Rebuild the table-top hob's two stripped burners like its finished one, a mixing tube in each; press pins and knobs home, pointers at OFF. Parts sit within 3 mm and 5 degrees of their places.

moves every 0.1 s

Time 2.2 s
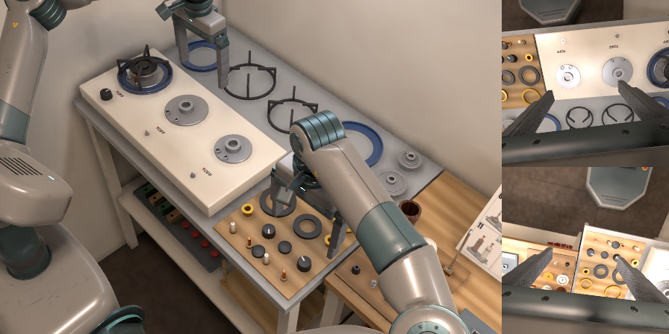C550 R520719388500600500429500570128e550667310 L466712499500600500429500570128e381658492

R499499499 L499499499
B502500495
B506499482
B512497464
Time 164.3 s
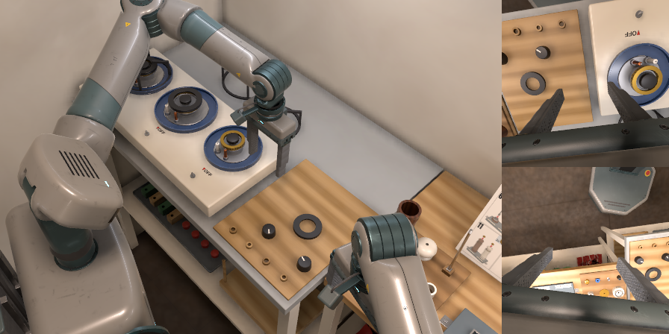C550 R537719340500600500456500590128e541670258 L506755460499600500433499574087e435674509

L551503439e572492464
L551506440e569496461
L548510443e565501459
L540522452
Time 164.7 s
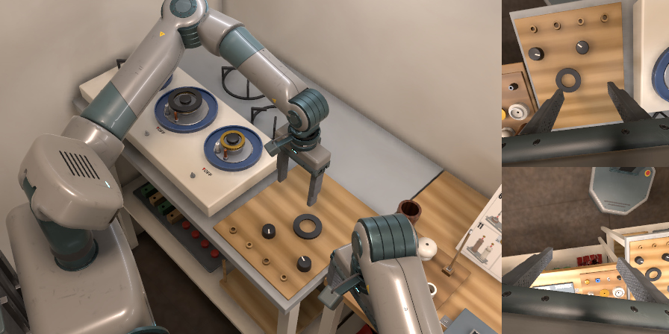C550 R537719340500600500456500590128e541670257 L524757440499600500433499574087e459672496

L529532465
L517537480
L508534491
L502523497
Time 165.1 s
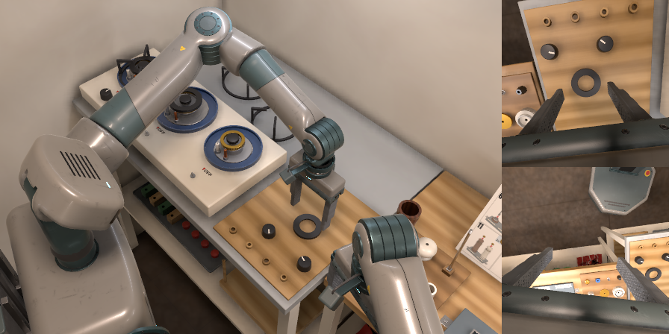C550 R537719340500600500456500590128e541670257 L530769433499600500433500574087e470678489

hold
hold
hold
hold
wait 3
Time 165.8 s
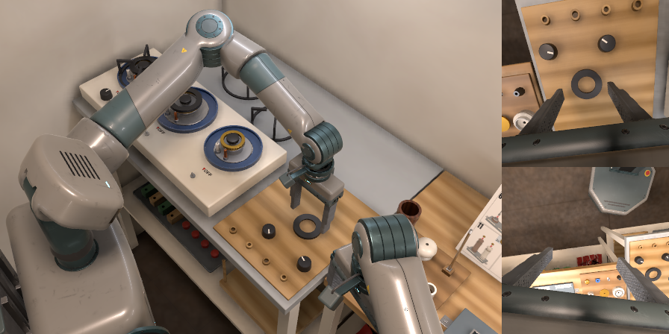C550 R537719340500600500456500590128e541670257 L530771433500600500433500574087e471680489

L498500502
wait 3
L498499500
hold
hold
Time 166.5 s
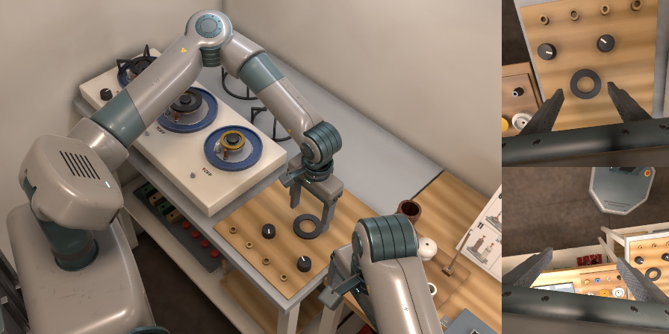C550 R537719340500600500456500590128e541670257 L530771433500600500433500574087e471680490

L499510500
L499522501
L498530501e508516498
L499529501
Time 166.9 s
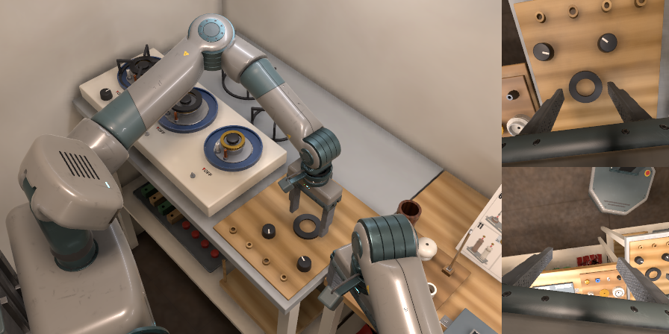C550 R537719340500600500456500590128e541670257 L530777433500600500433500574087e472683490

L499519500
hold
hold
hold
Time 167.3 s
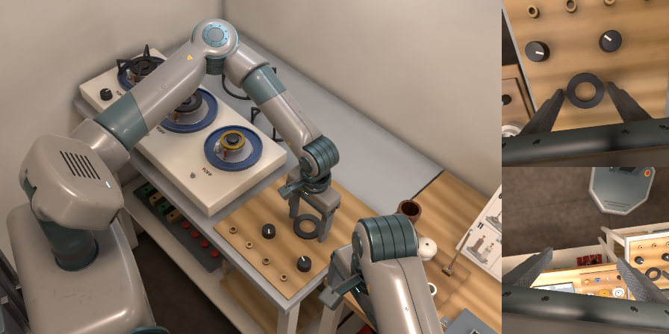C550 R537719340500600500456500590128e541670257 L530782433500600500433500574087e473686490

L498499500500500500460
L499499500500500500460
L499499500500500500460
L499499500500500500490
L499499500500500500490
L499499500500500500490
hold
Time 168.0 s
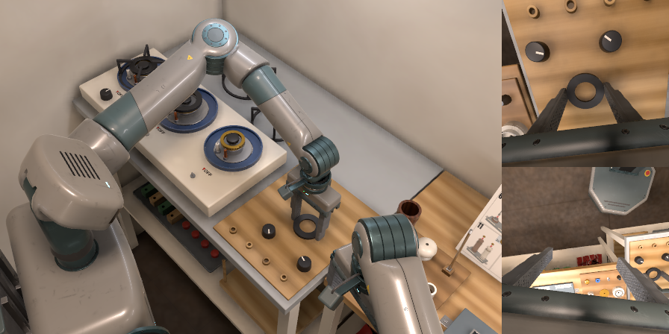C550 R537719340500600500456500590128e541670257 L530782433500600500433500574072e473686490

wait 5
L498486501
L496474503
L485464516
L472463531
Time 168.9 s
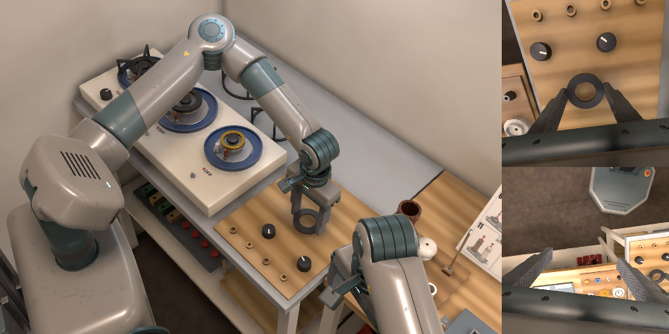C550 R538719340500600500456500590128e541670257 L528776434500600500433500574072e470682491

L460466545e448482533
L454469553
L452472555
L451473555
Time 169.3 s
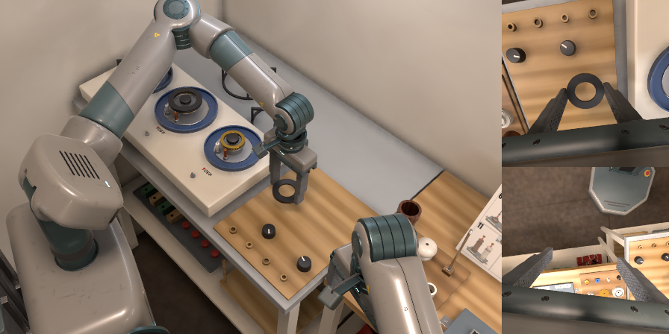C550 R537719340500600500456500590128e541670257 L514765451500600499433501574072e450677503

L452473555e431498529
L451473556e431500524
L451473556e429503521
L451475555e431507517
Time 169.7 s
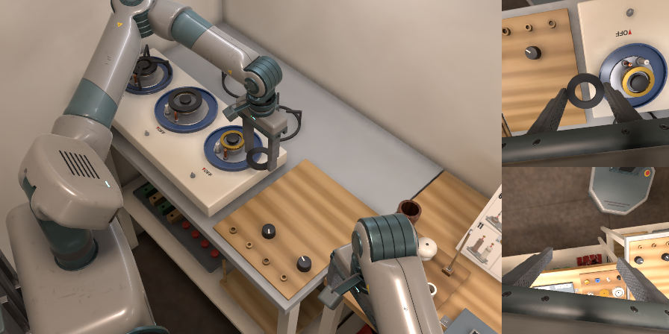C550 R537719340500600500456500590128e541670257 L498756470500600499433501574072e425677513

L454481553e437511513
L458489548
L469504535
L482516520
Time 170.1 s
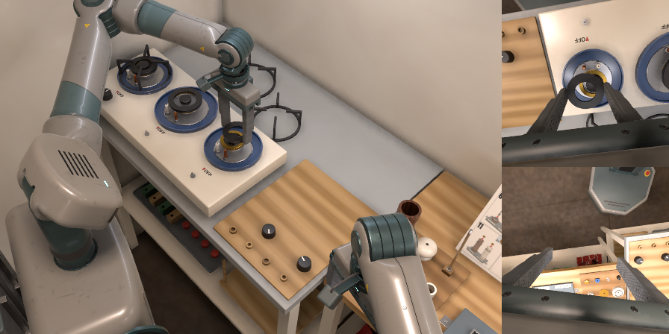C550 R537719340500600500456500590128e541670257 L484751487500600499433501574072e404682517

L492517508
hold
L499502500
hold
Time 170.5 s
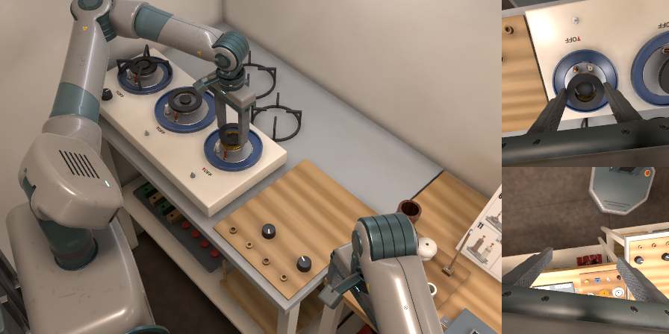C550 R537719340500600500456500590128e541670257 L482756489500600500433500574072e402685518

hold
hold
hold
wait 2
L500499498
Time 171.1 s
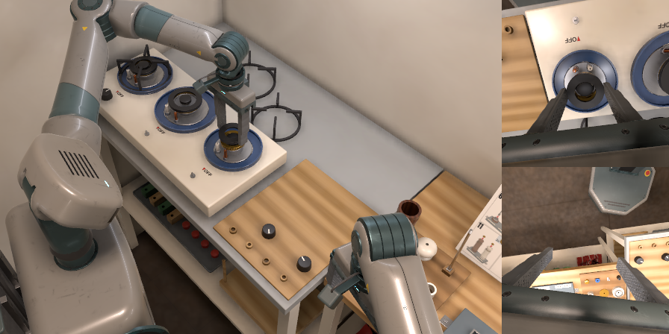C550 R537719340500600500456500590128e541670257 L482756489500600500433500574072e402685518

hold
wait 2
L499498499
hold
hold
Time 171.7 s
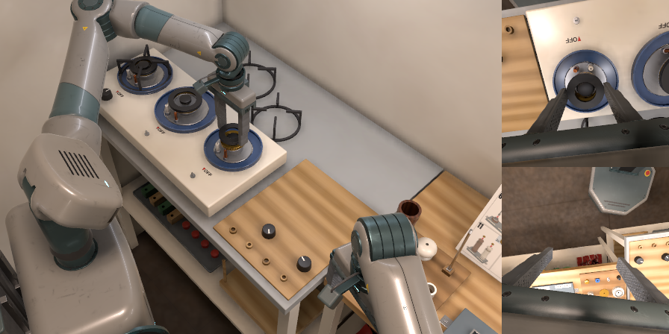C550 R537719340500600500456500590128e541670257 L482756489500600500433500574072e403685518

L499504499
L499509500
L499511500
L499509500
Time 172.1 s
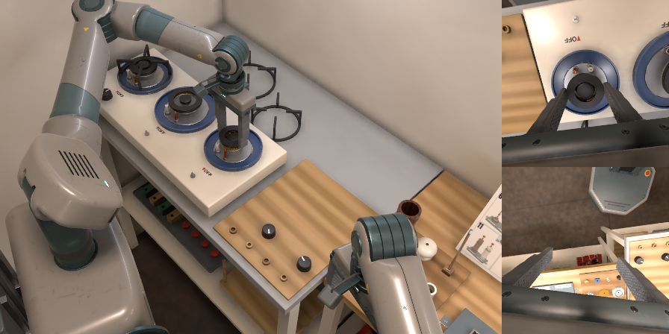C550 R537719340500600500456500590128e541670257 L482759489499600500433500574072e403686518

L499507499
L499506499
hold
hold
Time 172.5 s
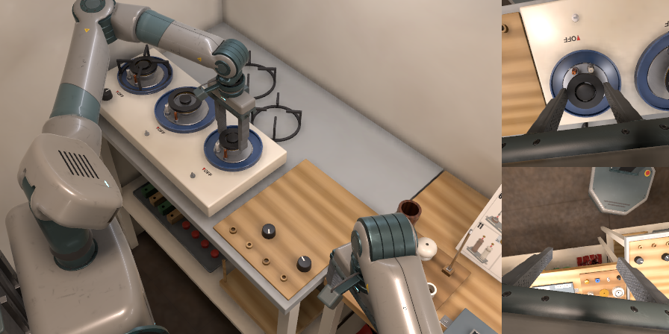C550 R537719340500600500456500590128e541670257 L482761489500600500433500574072e403687518

hold
L499500499500500500512
hold
hold
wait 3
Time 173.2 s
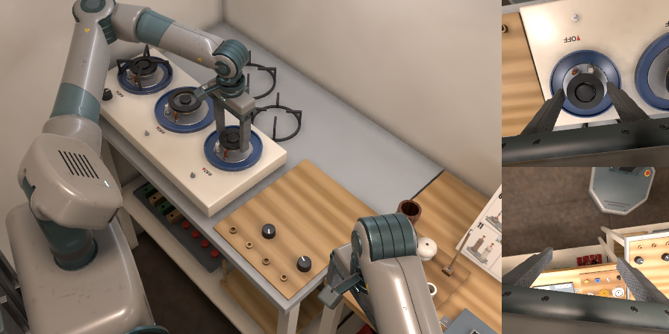C550 R537719340500600500456500590128e541670257 L482761489500600500433500574084e403687518

L500486499
L500475503500499500500e498489498
L503474523500493499500e496492498
L506483546501486500500e495496499
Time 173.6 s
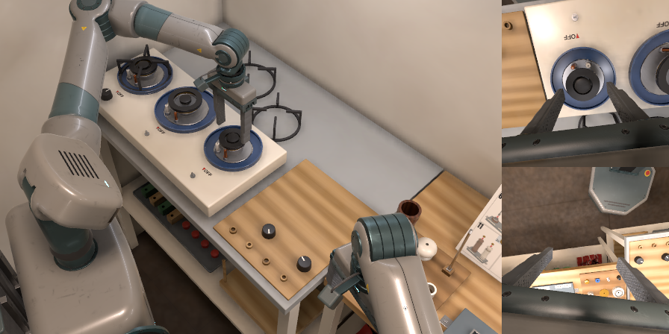C550 R537719340500600500456500590128e541670257 L483755493500600500430500571084e402685518

L508497567500480500500e496504501
L510507578500477500460
L510513582501475500460
L510515583501475500460
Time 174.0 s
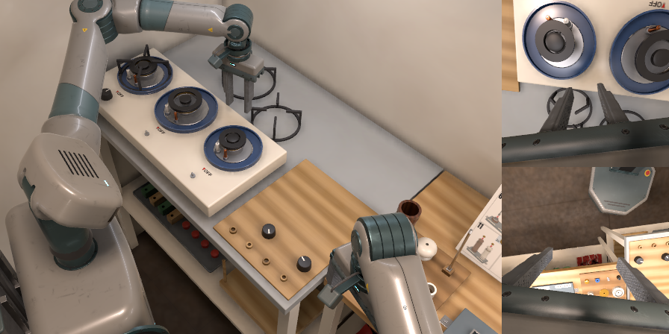C550 R537719340500600500456500590128e541670257 L487757519500600499413500549044e401687518

L510515583502475500477
L510515583502474500500e528506500
L510515583502474500500e536504498
L510514579502476499500e541504497
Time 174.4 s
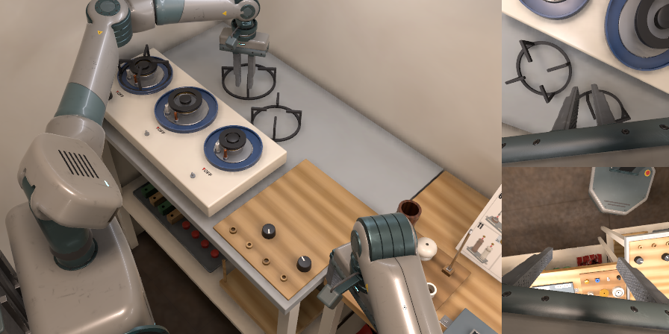C550 R537719340500600500456500590128e541670257 L490762548499600498402500521025e409689519

L508511566502480499500e541508497
L507508550502485499500e538509497
L504505530502491500500
hold
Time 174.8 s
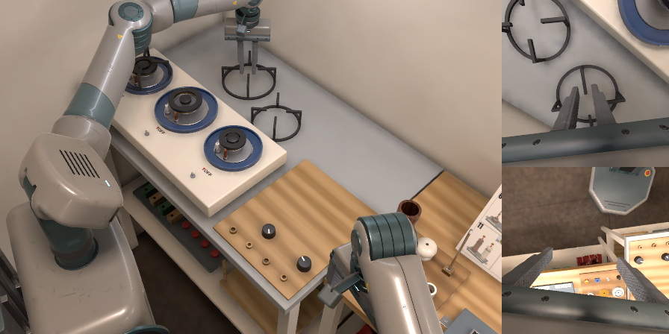C550 R537719340500600500456500590128e541670257 L493765564500600499400500504025e421691517

hold
hold
hold
hold
L500506499
